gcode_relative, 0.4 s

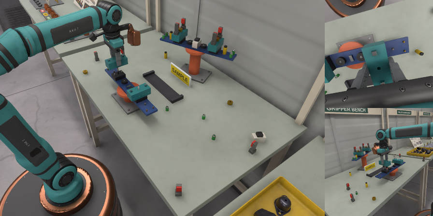R 461 191 176, 0 0 -100, -14 99 0, 44. Base. Camera 221 -806 787, 32 67 -67, 90 -44 0

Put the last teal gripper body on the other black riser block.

G91 G1 X-0.2 Y0.0 Z-32.2 A0.0 B0.0 C0.0 S33.6
